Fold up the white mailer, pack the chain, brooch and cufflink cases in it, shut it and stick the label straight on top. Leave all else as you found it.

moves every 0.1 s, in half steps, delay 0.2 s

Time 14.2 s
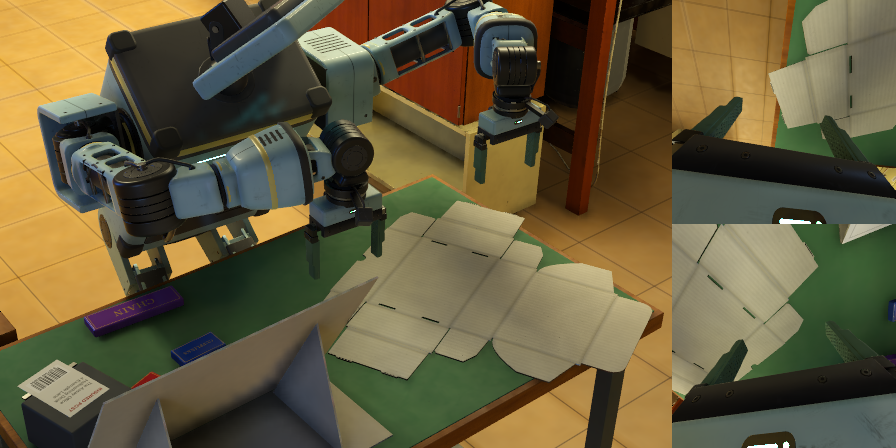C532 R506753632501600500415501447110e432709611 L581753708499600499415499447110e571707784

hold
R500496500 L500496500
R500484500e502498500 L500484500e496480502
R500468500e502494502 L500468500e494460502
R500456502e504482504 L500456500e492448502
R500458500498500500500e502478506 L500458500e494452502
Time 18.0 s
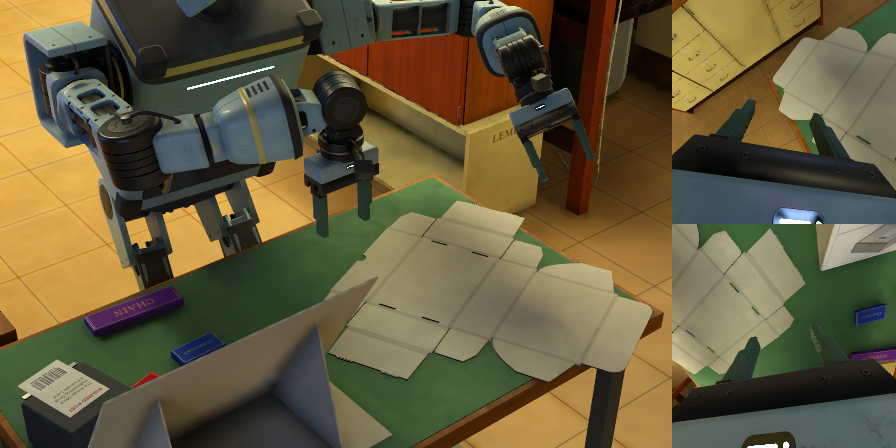C532 R505729625503600498420501440071e428689613 L604733676535567434411545499077e571704788

R498524482498494498492 L425434400476558427494
R498522484500494498500 L414434416476556425500
R500522486500494498492 L406436429476556425495
R502522488498494498500 L403442447476554425500
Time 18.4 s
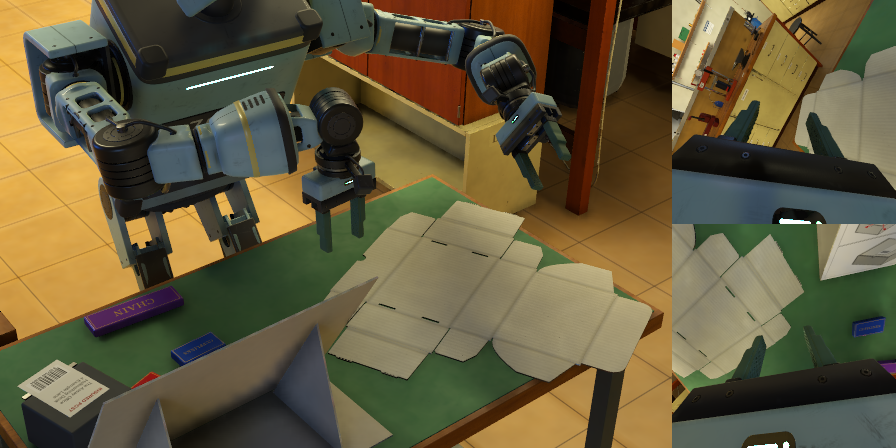C532 R504735621505600497424502435054e426692611 L589719649524532408458589520066e573719776

R502522490498494498492 L403450461476552427494
R502518494498494498500 L419464478480542439500
R504512496498496498500 L446478493485528458500
R504506498 L462490499491520470500
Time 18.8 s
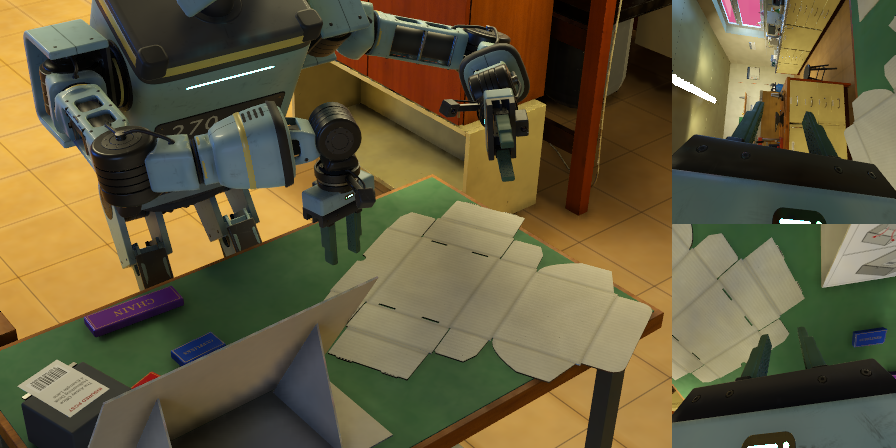C532 R505740618507600496427502432038e425695611 L569708638497509400517598509055e575719768

R504506500500498500500 L466492501493518472500
R502506500500496500500 L466492499493516474500
R502508498500496498495 L466494499491516474494
R502506498 L468496503491516474500
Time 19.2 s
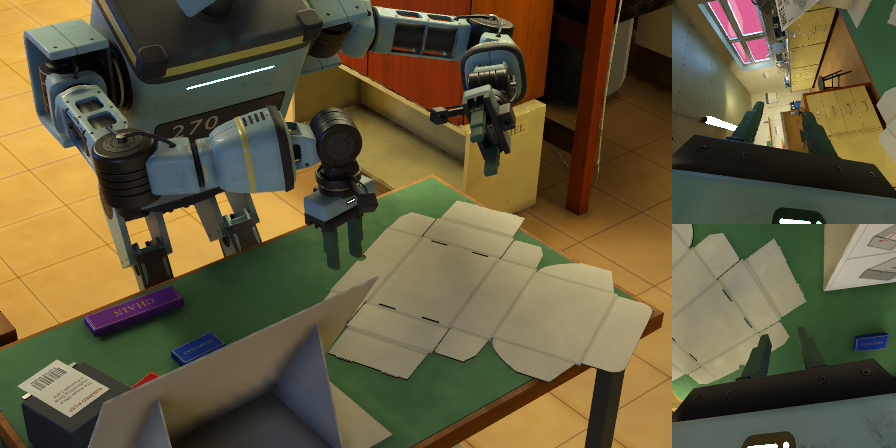C532 R506742618507600496428502430038e425696611 L561705637484504401541591498055e576713768

R504506500 L474498505493516476500
R504504502498498500500 L474500507493516476500
R504506500 L474500507493514476500e492544494
R504504500 L472498507491514476500
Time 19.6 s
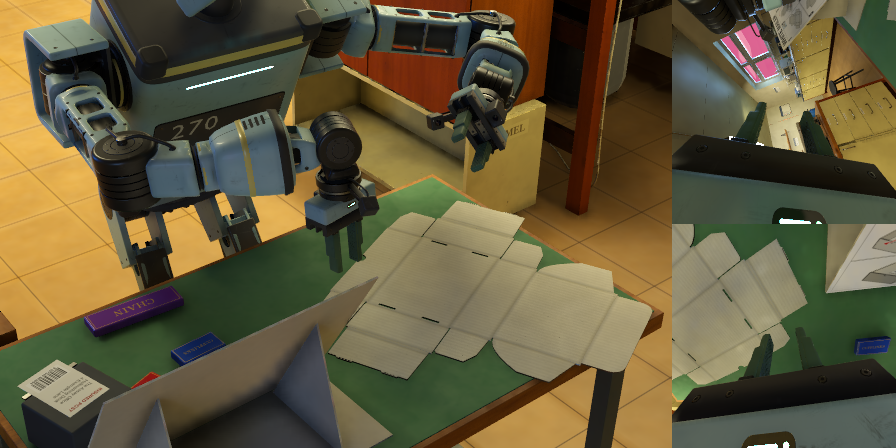C532 R506743618508600496429503429033e425696611 L555704638475503403554583488049e577711767

R502506500500498500500 L474500507491514476500
R502506500 L474500507491516476500e490538488
R502506500498498498495 L474500505493514478494e485554480
R504504502 L480502503494510484500e479570475
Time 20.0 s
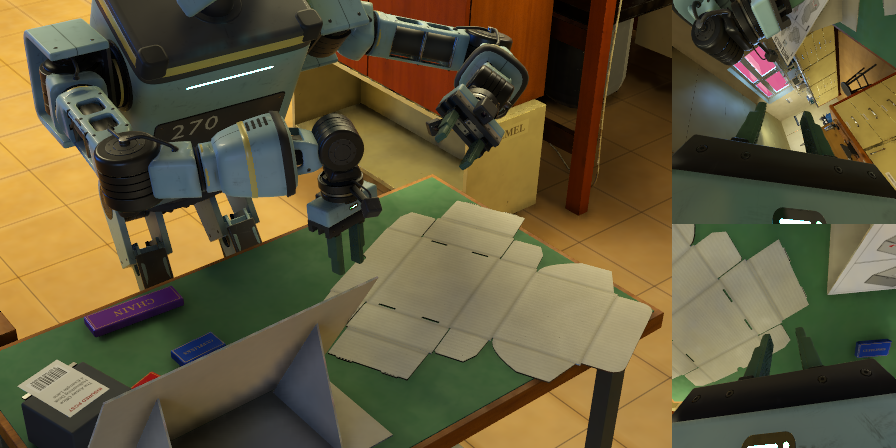C532 R507744618508600495431502428033e426697611 L548704640464503407568569476049e575719766

R502502502500498500500 L486502504496508488500e469582469
R502502500 L482498504496510488500e450608443
R502502500 L490500504496506488500e422628420
R502506500 L506512504e424606432
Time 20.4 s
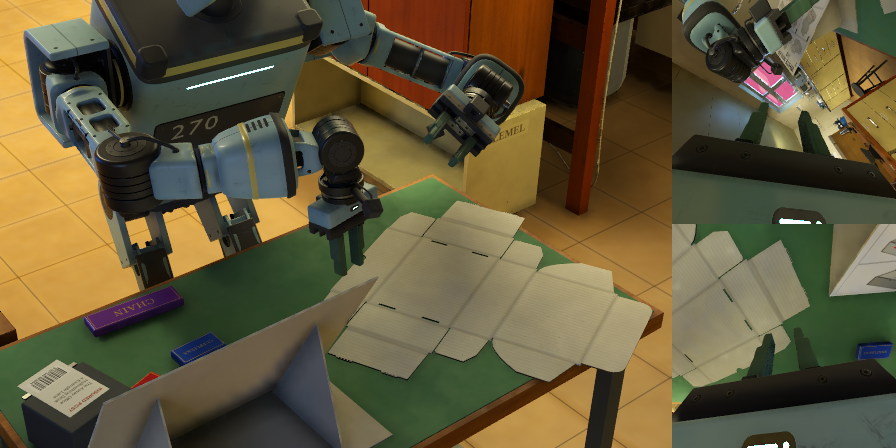C532 R507745618509599495432502427028e426697611 L544704641457504410573560467043e571733761

R504502500500498498500 L510510504500498498500e457550467
Le488512492
R502502502
L500500500
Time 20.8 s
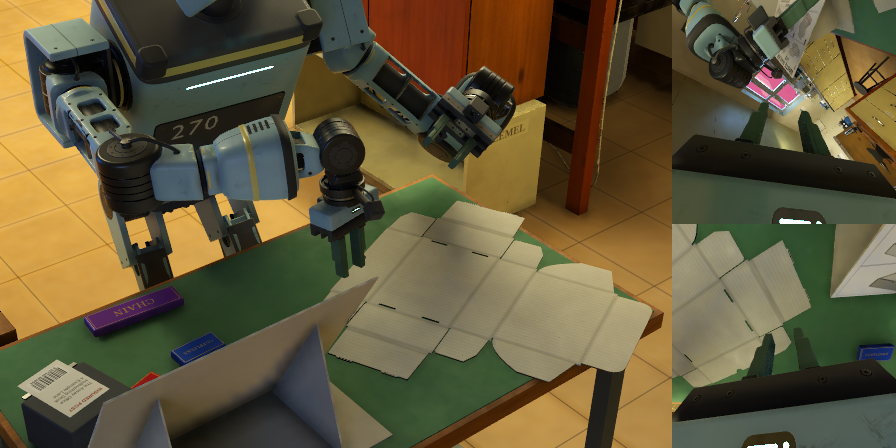C532 R508746618510599495432503427028e426698611 L544706642455505411575556466043e558753748

R502504502
R502502502498498500500
R502502502
R502500500
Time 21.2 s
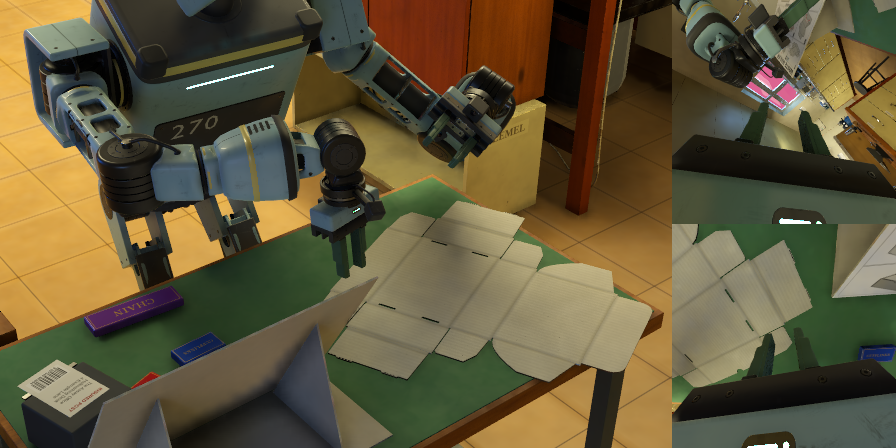C532 R508746619510599495432503426028e426698611 L544706642455505411575556466043e558753748

hold
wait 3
L502498498500498500500
L504496494498496498500
L508494488498494496500
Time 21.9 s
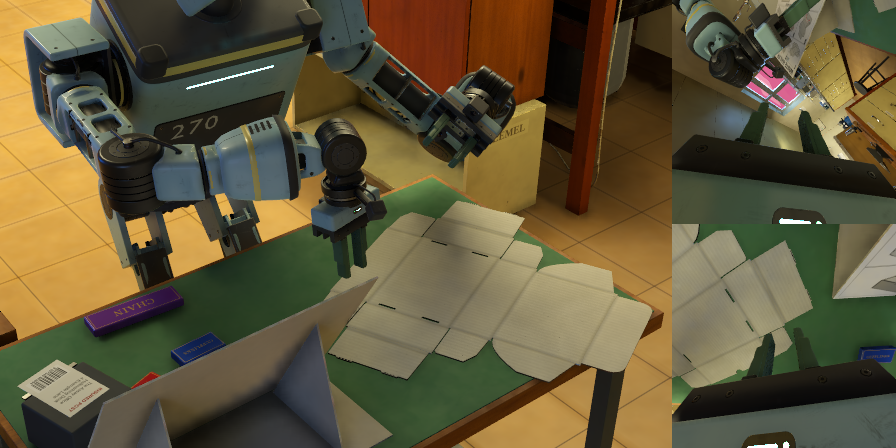C532 R509746619510599494433502426028e427698612 L544706642455505411575556466043e558753748

L512492484496490494500e508490496
L514488482494488492500e512488500
L516484482492486490500e512486498
L521478479490484490500e512484496
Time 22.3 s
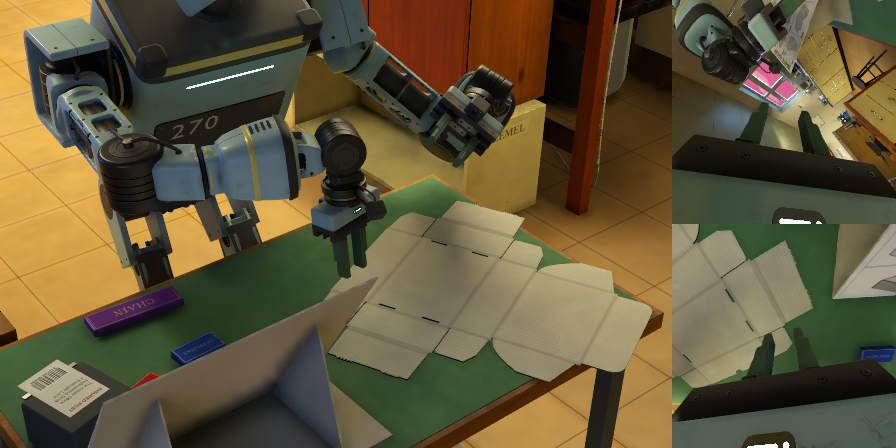C532 R509746619510599494433502426028e427698612 L546705639460505409578554469043e558752748

L521474477488482488500e514482496
L523470479484480486500e516480496
L523464481482480482500e516478498
L521456481479482479500e518474496
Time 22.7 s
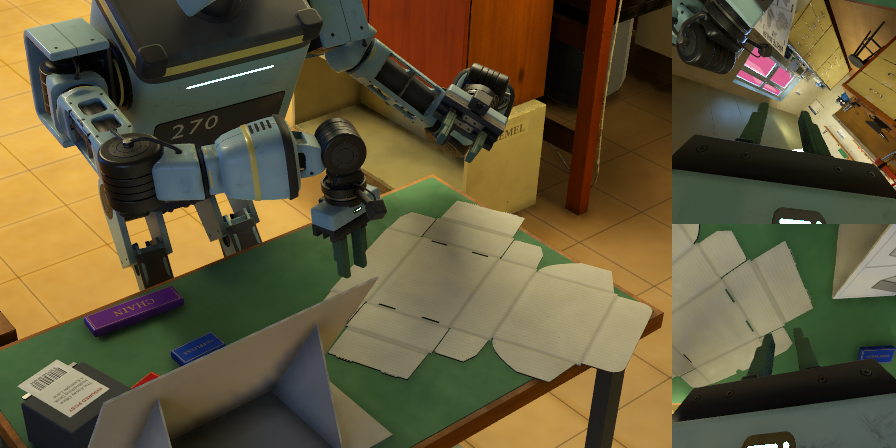C532 R509746619510599494433502426028e427698612 L550700635471501404586545475043e561749747

L516450482477482477500e518472496
L512448488473482475500e518472498
L504440494469484471500e520470501
L496438498469488469500e520468501
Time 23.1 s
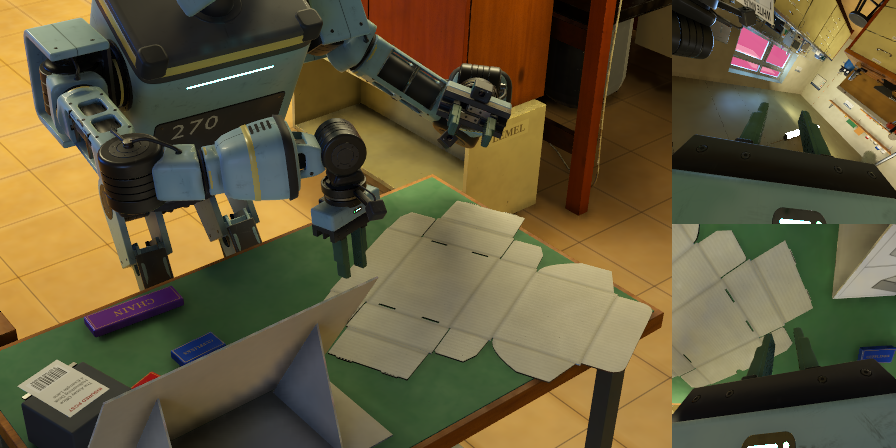C532 R509746619510599494433502426028e427698612 L554691631484490402594528482043e565743746

L486434504467492467500e518466500
L474436511465496463500e518464504
L460444517465500459500e518464506
L449452521465506455500
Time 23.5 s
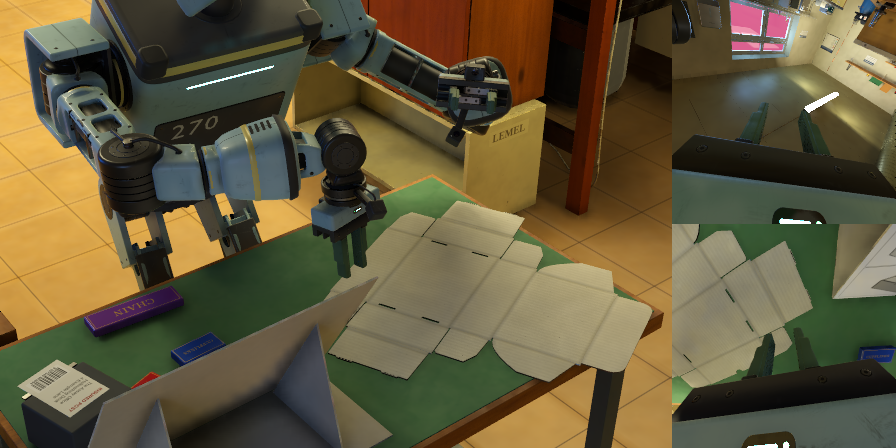C532 R509746619510599494433502426028e427698612 L554678630489471405599502488043e569736746

L437464526467510451500
L429480530471514447500
L423498534475518445500e518458514
L421516536480522443500e514464512
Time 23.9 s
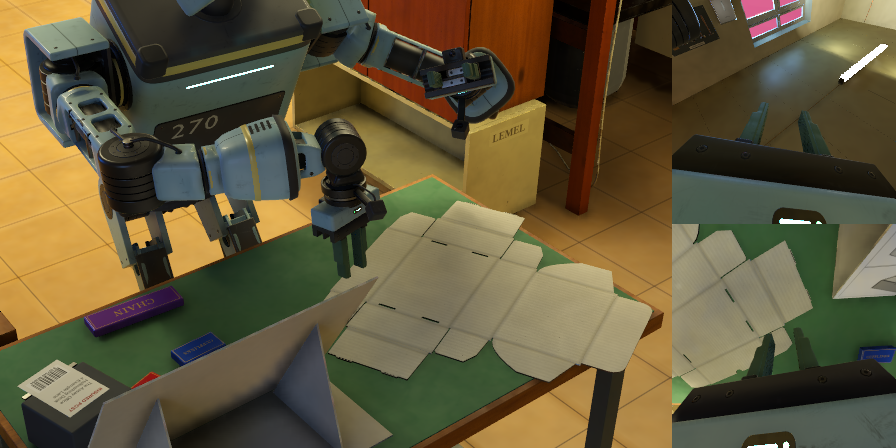C532 R509746619510599494433502426028e426698612 L543667634474454415594466489043e573729747

L419540538486524440500e512462514
L427558540492524438500e512458518
L437578540498526438500e510464518
L453596541504526436500e508464516
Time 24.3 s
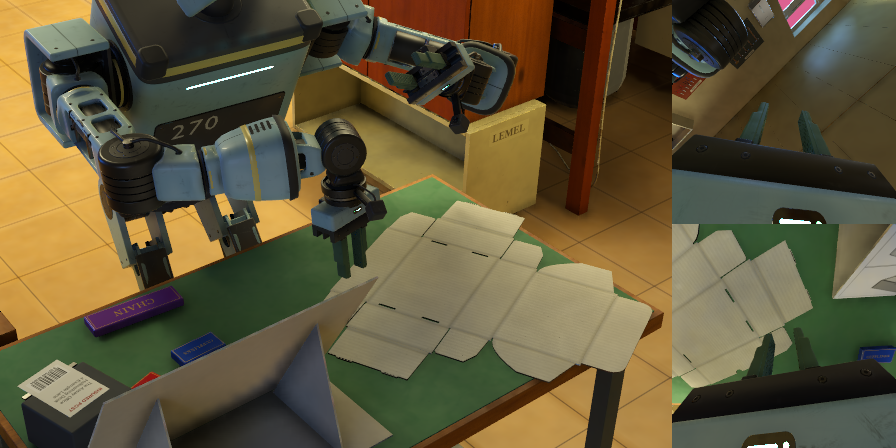C532 R509746619510599494433502426028e427698612 L526670642443460428569429485043e576720750

L469608541510522436500
L489618542516520436500
L507624544520518437500
L525624545524514439500
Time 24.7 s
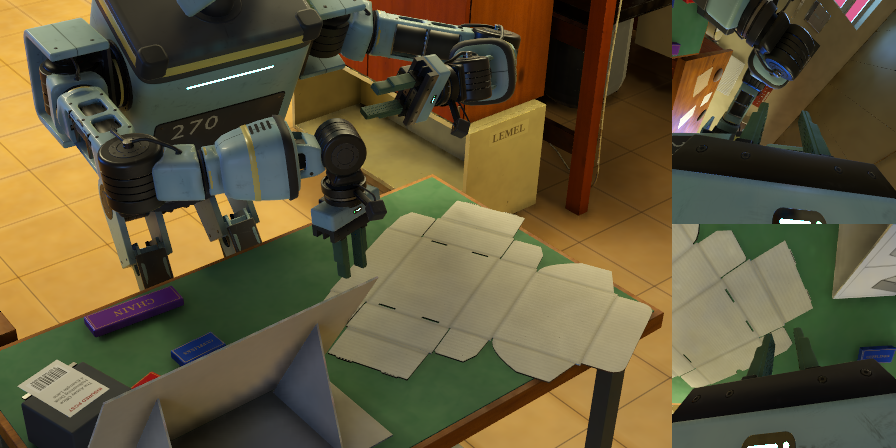C532 R509746619510599494433502426028e427698612 L516686649421489439532408476043e578712755

L543622547528512441500
L559614550530508441500
L571606552532504443500
L579596554531500447500e499476522
